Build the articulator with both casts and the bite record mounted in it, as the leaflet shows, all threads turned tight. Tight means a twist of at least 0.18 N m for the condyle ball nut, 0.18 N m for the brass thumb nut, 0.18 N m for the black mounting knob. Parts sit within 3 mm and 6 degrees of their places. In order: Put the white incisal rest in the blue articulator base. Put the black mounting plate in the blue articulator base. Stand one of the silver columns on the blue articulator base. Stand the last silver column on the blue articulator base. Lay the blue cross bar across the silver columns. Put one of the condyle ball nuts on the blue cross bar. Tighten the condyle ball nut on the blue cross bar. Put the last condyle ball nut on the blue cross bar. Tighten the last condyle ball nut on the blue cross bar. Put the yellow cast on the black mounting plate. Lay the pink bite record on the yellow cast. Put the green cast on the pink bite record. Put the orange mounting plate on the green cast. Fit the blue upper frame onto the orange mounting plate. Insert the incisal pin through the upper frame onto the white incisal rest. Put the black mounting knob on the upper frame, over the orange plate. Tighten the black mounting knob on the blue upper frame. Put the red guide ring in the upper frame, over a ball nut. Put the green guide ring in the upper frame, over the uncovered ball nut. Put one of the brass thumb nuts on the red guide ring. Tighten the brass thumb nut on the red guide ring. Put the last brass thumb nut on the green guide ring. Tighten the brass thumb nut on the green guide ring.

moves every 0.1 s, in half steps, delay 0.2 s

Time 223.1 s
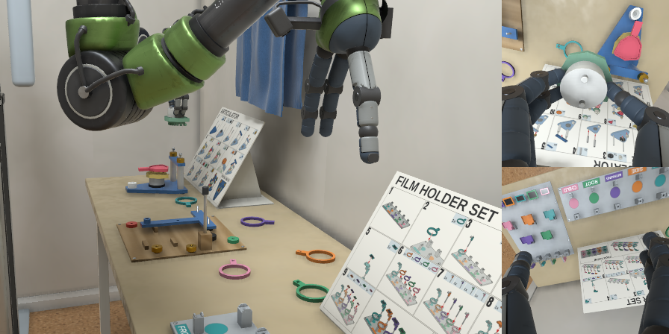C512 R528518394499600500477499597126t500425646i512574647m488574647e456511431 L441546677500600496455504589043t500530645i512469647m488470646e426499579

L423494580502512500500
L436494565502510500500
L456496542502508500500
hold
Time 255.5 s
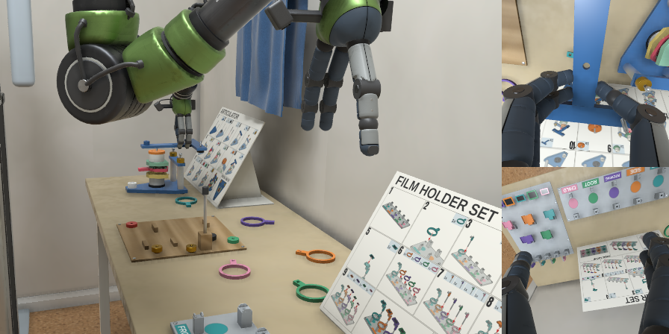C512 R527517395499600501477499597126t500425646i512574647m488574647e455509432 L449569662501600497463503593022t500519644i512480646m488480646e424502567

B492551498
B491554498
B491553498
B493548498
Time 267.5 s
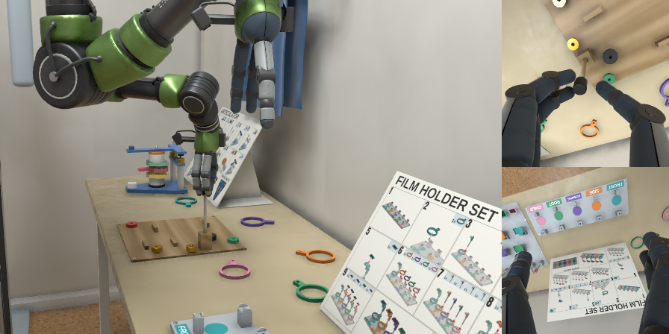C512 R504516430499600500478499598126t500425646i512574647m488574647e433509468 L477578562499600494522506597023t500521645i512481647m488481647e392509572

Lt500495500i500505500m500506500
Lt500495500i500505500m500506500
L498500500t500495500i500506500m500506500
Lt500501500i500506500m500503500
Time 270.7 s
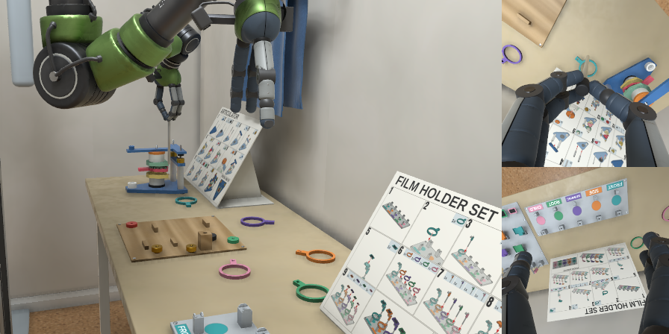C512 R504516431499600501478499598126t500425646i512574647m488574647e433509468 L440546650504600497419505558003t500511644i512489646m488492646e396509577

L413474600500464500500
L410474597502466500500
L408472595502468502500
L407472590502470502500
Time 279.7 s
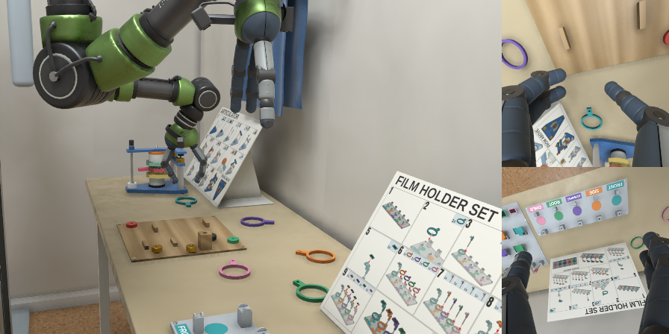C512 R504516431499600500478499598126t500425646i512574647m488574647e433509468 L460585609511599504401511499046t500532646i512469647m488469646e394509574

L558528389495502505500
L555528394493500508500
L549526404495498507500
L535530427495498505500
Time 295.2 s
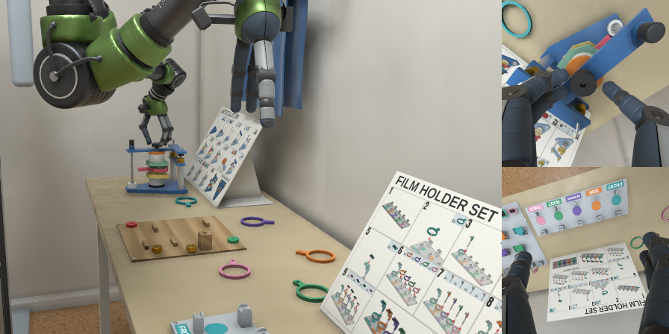C512 R504516431499600500478499598126t500425646i512574647m488574647e433509468 L423575697503600500408502538040t500529646i512472647m488472646e406500610

L499496494498370500500
L499496494498372500500
L501496494498372498500
L501496494498372498500
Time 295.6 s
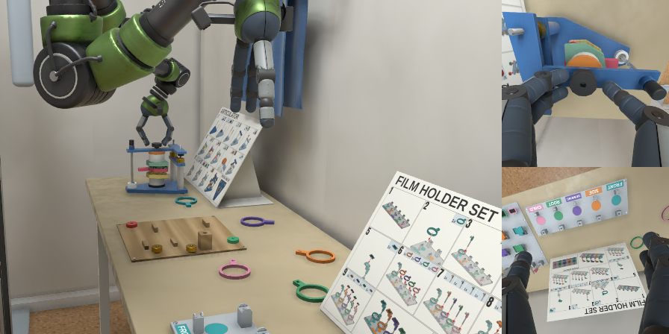C512 R504516431499600500478499598126t500425646i512574647m488574647e433509469 L423575696502600502408502460040t500529646i512472647m488472646e410492624

L503496493498370498500
L503496493498370498500
L503496495500370498500
L503496497500370498500
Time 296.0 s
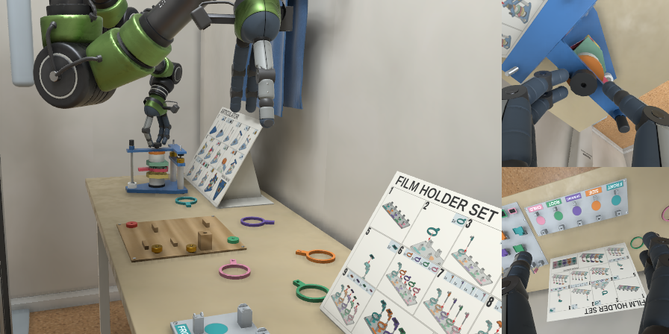C512 R504516431499600500478499598126t500425646i512574647m488574647e433509469 L423575696500600502465502407040t500529646i512472647m488472646e409484634

L503498497499370496500
L504498499501370496500
L504498499502372498500
L502498502502372498500
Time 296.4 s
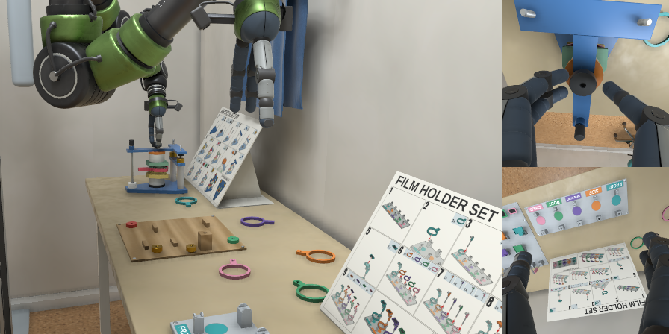C512 R504516431499600500478500598126t500425646i512574647m488574647e433509469 L424575696498600501543502410040t500529646i512472647m488472646e403486632

L502498502502370498500
L500498502502370498500
L500498502503370497500
L500498502503370497500
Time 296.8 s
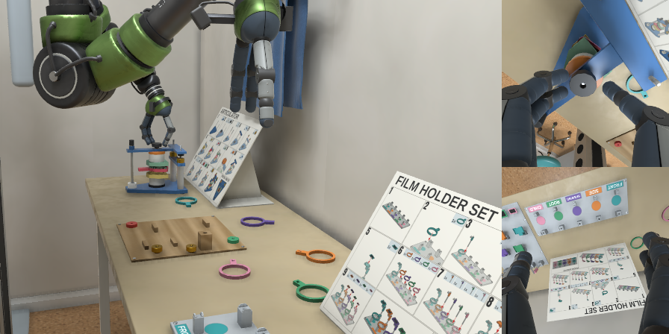C512 R504516431499600500478500598126t500425646i512574647m488574647e433509469 L424575696497600500595503468040t500529646i512472647m488472646e398495621

L498498500504370499500
L498496500504372499500
L496498501504386499500
L496502501504404499500
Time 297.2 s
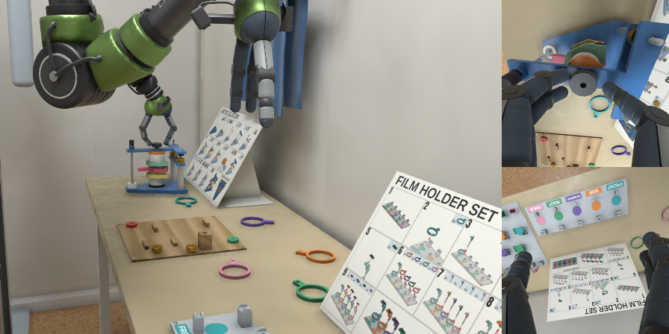C512 R504516431499600500478500598126t500425646i512574647m488574647e433509469 L424575696498600497589503546040t500529646i512472647m488472646e397502607

L498502500504438499500
hold
L500500500502490502500
hold
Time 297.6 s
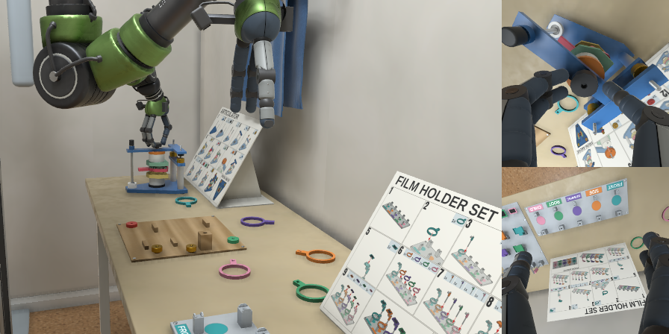C512 R504516431499600500478499598126t500425646i512574647m488574647e433509468 L424575697500600498553502585040t500529646i512472647m488472646e397505600

hold
L498498498
Lt500497500i500503500m500502500
Lt500495500i500505500m500505500
Lt500495500i500505500
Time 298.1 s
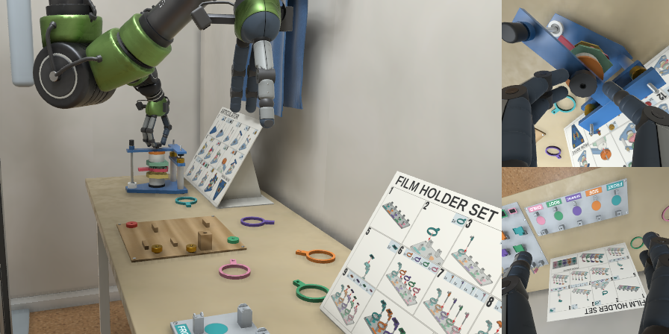C512 R504516431499600500478499598126t500425646i512574647m488574647e433509469 L424575697499600499551502586040t500529646i512472647m488472646e397505599

Lt500495500i500505500m500505500
Lt500495500i500505500m500505500
Lt500499500i500502500m500501500
Lt500492497i500507497m500506498
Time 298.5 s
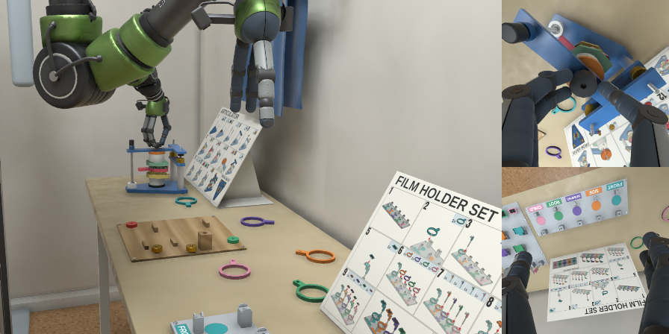C512 R504516431499600500478499598126t500425646i512574647m488574647e433509469 L424575697499600499551502586029t500523646i512477647m488477647e397505599

Lt500484493i500513495m500512496
L500498500500502500500t500481492i500516494m500515495
L500500498500532500500t500481492i500516494m500515495
L502502498500572500500t500481492i500518494m500516495
L502504498500606498500
L502502498500624498500t500483493i500516494m500514495
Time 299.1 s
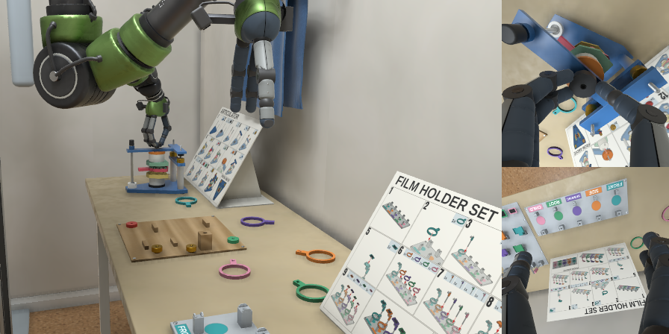C512 R504516431499600500478499598126t500425646i512574647m488574647e433509468 L424576697499600498556502583025t500520644i512478646m488479646e397505600

L501502496500630498500t500481492i500518494m500515495
L501502496500632498500t500479491i500519493m500517494
L501502496498632498500t500478491i500520493
L499502494498632498500m500518494
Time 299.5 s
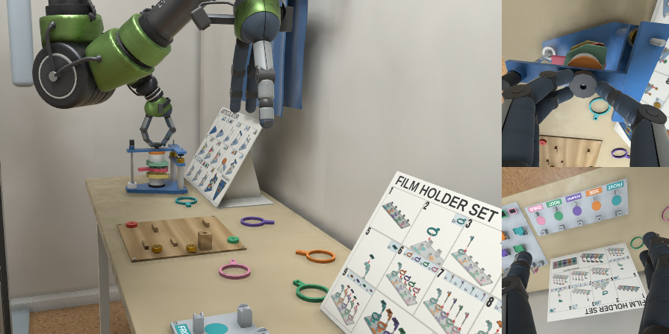C512 R504516430499600501478499598126t500425646i512574647m488574647e433509469 L424576696497600500596503527024t500520644i512478646m488479646e397502608

L499502494498630498500
L497502495498630498500
L497502495498632500500
L495502495496632501500
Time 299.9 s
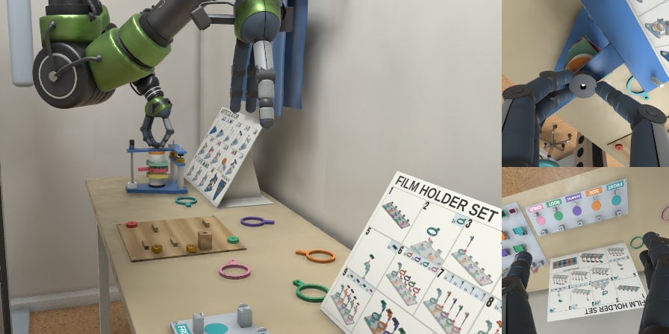C512 R504516431499600500478499598126t500425646i512574647m488574647e433509468 L424576696498600502586503449024t500520644i512479646m488479646e399494622

L495502495496632501500
L495502495497632503500
L495502495498632502500
L493502497498632502500
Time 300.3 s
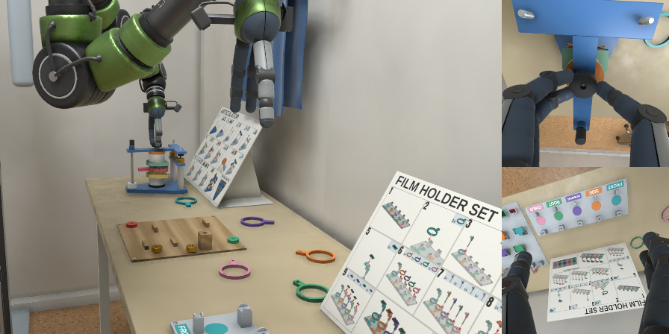C512 R504516431499600500478499598126t500425646i512574647m488574647e433509468 L423576696500600502522502403024t500520644i512479646m488479646e404485634

L493502497498632502500
L494502499500632502500
L496502499500632502500
L496502501501632504500
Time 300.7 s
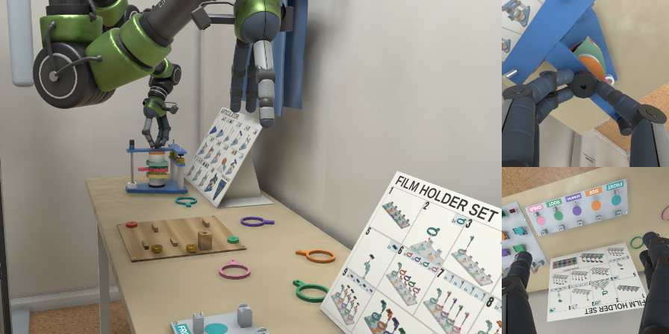C512 R504516431499600500478500598126t500425646i512574647m488574647e433509469 L423576696502600501444502417024t500520644i512479646m488479646e410483635

L496502501503632503500
L496502501503632503500
L498502500502632502500t500479492
L498502502502632502500
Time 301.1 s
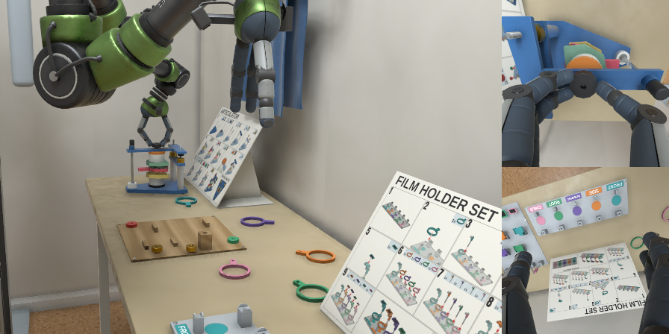C512 R504516431499600500478500598126t500425646i512574647m488574647e433509469 L423576696503600499401503483024t500520644i512479646m488479646e410492623

L498504502502632502500
L498504502504632501500
L500504500504630501500
L502502498504624499500
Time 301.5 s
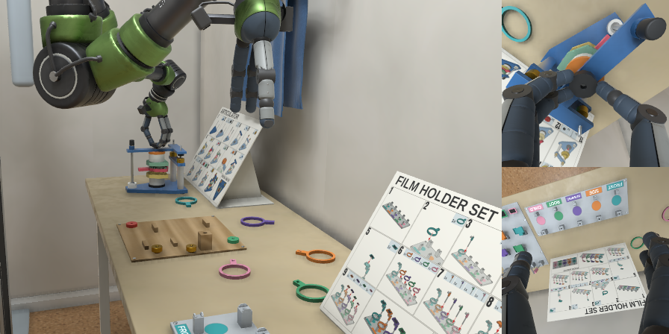C512 R504516431499600500478499598126t500425646i512574647m488574647e433509469 L423576697502600497420503560024t500520644i512479646m488479646e406500609

L500502498504602499500
L500502498504562499500
hold
L498502498t500480492i500518494m500516494
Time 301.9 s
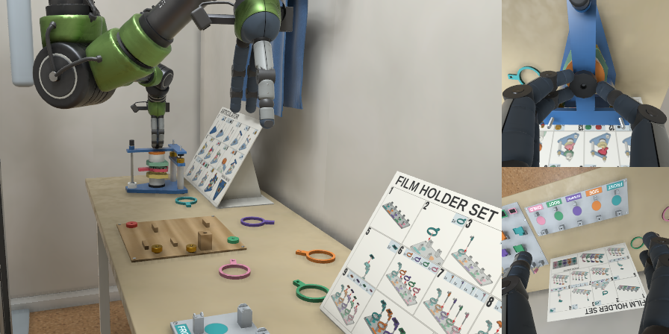C512 R504516431499600500478499598126t500425646i512574647m488574647e433509469 L423576697500600497483503598024t500520644i512479646m488480646e401504600

hold
hold
Lt500489496i500510497m500509497
Lt500499500i500501500m500501500
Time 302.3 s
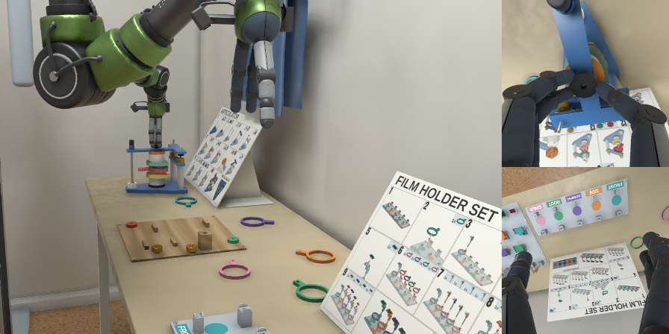C512 R504516431499600500478499598126t500425646i512574647m488574647e433509468 L423576697500600498494502600025t500521644i512479646m488479646e400505599

Lt500501500i500499500m500499500
Lt500502500i500498500m500498500
Lt500503500i500497500m500497500
Lt500503500i500496500m500496500
Lt500503500
hold
Lt500502500m500498500
